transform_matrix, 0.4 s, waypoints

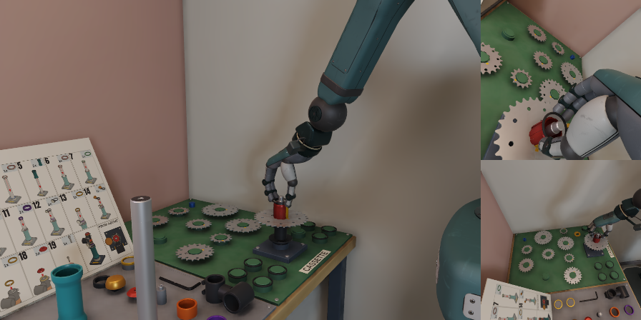R 524 -126 131, 2 0 -100, 96 -29 2, 36, tips 16 22 124, 21 72 125, 4 73 125. Base. Camera 83 632 405, 58 -79 -20, -81 -59 -1
matrix: 0.293 0.956 0.017 0.524 0.956 -0.293 -0.005 -0.126 0.000 0.017 -1.000 0.131; gripper: 0.036; thumb: 0.016 0.022 0.124; index: 0.021 0.072 0.125; middle: 0.004 0.073 0.125
base: 0.000 0.000 0.000

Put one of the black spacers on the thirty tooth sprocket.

matrix: 0.300 0.954 0.018 0.524 0.954 -0.300 -0.011 -0.126 -0.004 0.021 -1.000 0.123; gripper: 0.021; thumb: 0.016 0.028 0.124; index: 0.021 0.069 0.125; middle: 0.004 0.070 0.125
